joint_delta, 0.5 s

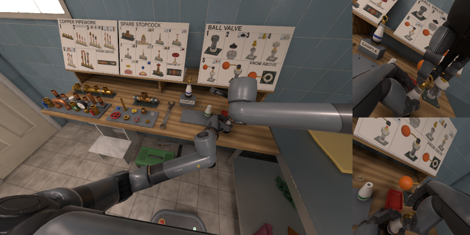R joints 89 75 -92 131 54 -88 115, 551 -198 131, 6 -5 -100, 81 -58 7, 27, tips 17 25 123, 25 68 125, 6 69 124, -13 40 67. L joints 25 8 -59 97 -30 -49 134, 543 -193 71, 36 -85 -38, -92 -39 0, 21, tips 17 -27 124, 25 -62 124, 6 -65 124, -14 -43 57. Torso joints 640. Camera 129 11 515, 68 9 -73, 13 -99 0

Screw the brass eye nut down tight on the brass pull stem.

R552534553519586461459505t500497500i500503500m500502500r500500500 L515510490503509489512506t500504500i500496500m500498500r500500500
